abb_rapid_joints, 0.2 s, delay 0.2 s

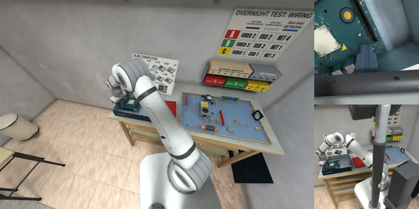R joints -35 47 84 0 49 166, 572 354 883, 0 -1 -100, -75 66 0, 0. Torso joints 505. Base. Camera 1 141 1536, 64 -8 -76, -12 -99 0
MoveAbsJ [-34.7,47.4,83.7,-0.3,49.2,166.4], vmax, fine, tool0;
g_MoveTo 0.0;
Set_torso [504.8];
Set_base [0.0,0.0,0.0];

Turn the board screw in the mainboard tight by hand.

MoveAbsJ [-34.7,47.3,83.7,-0.3,49.5,117.2], vmax, fine, tool0;
